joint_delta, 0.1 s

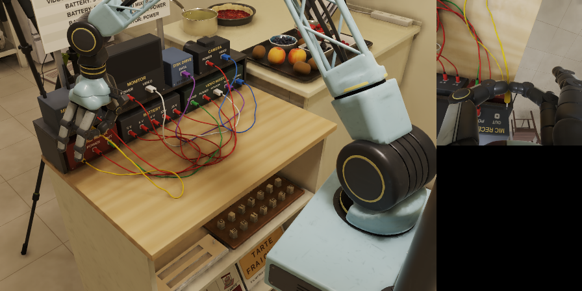R joints 18 37 37 99 -26 48 -64, 754 115 194, 8 6 -99, -5 100 5, 0, tips 0 -14 158, 30 95 176, 0 8 160, -30 95 177. Torso joints 494. Camera -56 687 832, 48 -65 -59, -81 -59 0

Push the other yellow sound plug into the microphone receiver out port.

R465516462458505516582500t500508495i500500500m500486491r500500500
